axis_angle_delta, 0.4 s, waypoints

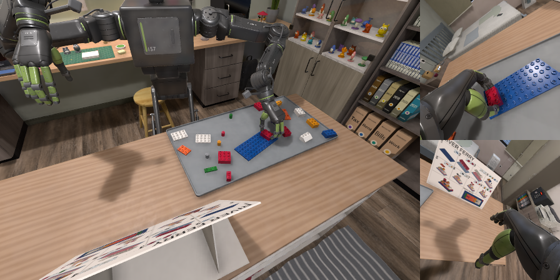R 482 -263 1116, 0 0 -100, 100 0 0, 96, tips 15 -12 123, 21 106 124, 4 106 125, -13 107 122, -28 104 102. L 462 404 834, 7 -5 -100, -86 -51 -3, 41, tips 15 -18 124, 24 -75 125, 6 -75 124, -10 -43 56, -22 -42 51. Base. Camera 1009 50 1390, -69 13 -71, 17 99 1

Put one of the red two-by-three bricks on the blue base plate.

right position: 0.3 0.2 -0.1; rotation: -0.77 0.64 -0.06 0.1
left position: 0.0 0.1 0.0; rotation: -0.03 1.00 -0.01 0.7; gripper: 4.6; thumb: 0.0 0.4 0.0; index: 0.0 -0.4 0.0; middle: 0.0 -0.3 0.0; ring: 0.0 0.0 0.0; little: 0.0 0.0 0.0
base: 0.0 0.0 0.0
